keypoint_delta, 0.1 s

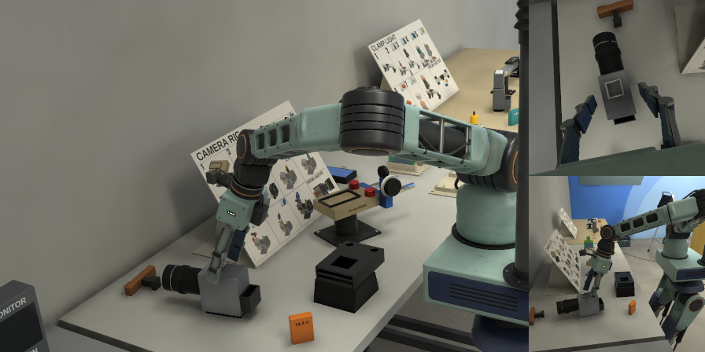R -156 757 1415, -34 93 15, 40 0 92, 86. Base. Camera 870, -4 38 93, 100 10 0

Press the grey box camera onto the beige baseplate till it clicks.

R492522503500501500500501500 B500500500
